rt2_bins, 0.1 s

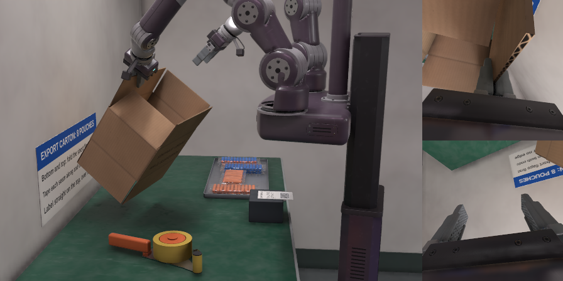R 475 -362 491, 71 0 -70, 0 100 0, 94. L 548 24 454, 42 -62 -66, 83 -3 55, 7. Base. Camera -191 1525 658, 31 -92 -23, -95 -32 0

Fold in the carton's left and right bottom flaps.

0 128 136 122 127 132 128 0 133 127 124 128 139 129 255 128 128 128
